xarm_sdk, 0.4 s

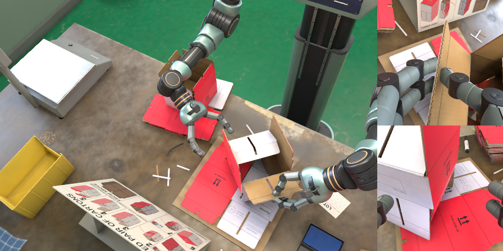R 526 -108 179, 27 86 -44, 96 -30 0, 104, tips 0 -61 146, 12 60 147, -12 60 147. L 609 144 243, 39 -62 -68, -54 -75 37, 0, tips 0 6 144, 12 -7 147, -12 -6 146. Base. Camera 943 203 1151, -37 -36 -85, -55 83 -12
right.set_servo_cartesian([525.7, -107.8, 178.9, 180.0, -64.0, 72.9])
right.set_gripper_position(701)
right.move_thumb(0.0, -61.3, 145.9)
right.move_index(11.5, 59.7, 146.5)
right.move_middle(-11.5, 60.0, 146.5)
left.set_servo_cartesian([609.3, 144.4, 242.8, 151.2, -39.0, -16.6])
left.set_gripper_position(0)
left.move_thumb(0.0, 6.1, 144.3)
left.move_index(11.5, -7.4, 146.6)
left.move_middle(-11.5, -5.9, 146.0)
base.move(0.0, 0.0, 0.0)

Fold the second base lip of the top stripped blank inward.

right.set_servo_cartesian([526.0, -107.9, 178.8, 180.0, -64.0, 72.8])
right.set_gripper_position(699)
right.move_thumb(0.0, -61.2, 146.0)
right.move_index(11.5, 60.0, 146.7)
right.move_middle(-11.5, 60.0, 146.7)
left.set_servo_cartesian([596.4, 145.9, 242.9, 151.3, -38.9, -7.2])
left.move_thumb(0.0, -15.0, 132.2)
left.move_index(11.5, 12.8, 136.4)
left.move_middle(-11.5, 11.2, 137.8)
